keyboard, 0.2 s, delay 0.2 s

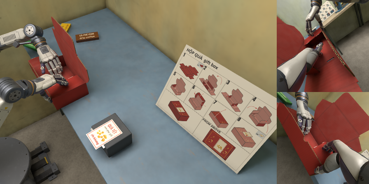R -365 729 630, 26 95 16, 42 -26 87, 74, tips 16 4 126, 21 93 127, 4 95 125, -13 95 122, -28 95 107. L -455 804 827, 14 96 -22, -58 26 77, 0, tips 56 -104 74, 21 -105 125, 5 -108 125, -12 -107 122, -28 -98 105. Camera 1604, 0 76 65, 100 1 0

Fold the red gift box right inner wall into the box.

R> a1 s9 i1 q13 j2 x69 thumb 1 15 -10 index 0 -18 -7 middle 0 -19 -3 ring 0 -9 0 little 0 -7 1
